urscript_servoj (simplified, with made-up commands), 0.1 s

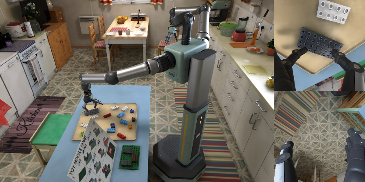R joints -28 138 29 95 -75 40 35, 528 -390 395, 0 0 -100, 0 100 0, 126, tips 0 -75 145, 23 74 147, 0 74 147, -23 74 147. L joints 66 61 -74 46 -77 -4 -17, 519 633 49, 0 0 -100, 1 100 0, 58, tips 0 39 145, 23 -103 129, 0 -37 147, -23 -102 130. Torso joints 785. Base. Camera -769 1164 1112, 64 -52 -56, -65 -76 -3
right: servoj([-0.4961, 2.4101, 0.5006, 1.6583, -1.3036, 0.6967, 0.6067])
right: rq_move(0)
right: set_thumb([0.000, -0.075, 0.145])
right: set_index([0.023, 0.074, 0.147])
right: set_middle([0.000, 0.074, 0.147])
right: set_ring([-0.023, 0.074, 0.147])
left: servoj([1.1508, 1.0652, -1.2977, 0.8039, -1.3488, -0.0773, -0.3049])
left: rq_move(137)
left: set_thumb([0.000, 0.039, 0.145])
left: set_index([0.023, -0.103, 0.129])
left: set_middle([0.000, -0.037, 0.147])
left: set_ring([-0.023, -0.102, 0.130])
set_torso([0.785])
set_base([0.000, 0.000, 0.0000])

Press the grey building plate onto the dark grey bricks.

left: servoj([1.1278, 1.0467, -1.3006, 0.7741, -1.3189, -0.0691, -0.3195])
left: rq_move(136)
left: set_middle([0.000, -0.038, 0.147])
left: set_ring([-0.023, -0.102, 0.129])
